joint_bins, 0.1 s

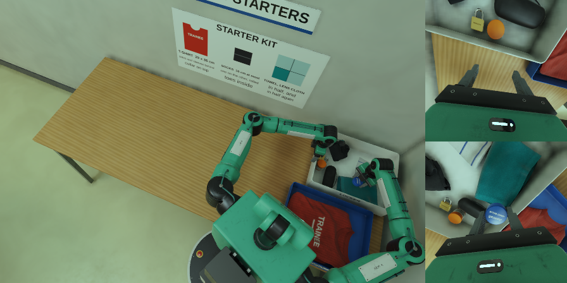R joints 90 24 -94 70 92 -85 64, 724 -146 984, 1 2 -100, -32 -95 -2, 48. L joints 85 25 -85 80 85 -92 -4, 675 111 989, 0 0 -100, -86 -51 0, 78. Torso joints 659. Base. Camera -203 25 2303, 34 34 -88, 74 -67 3

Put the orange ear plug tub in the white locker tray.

128 125 128 129 128 127 144 105 128 135 129 137 128 126 135 189 128 128 128 128
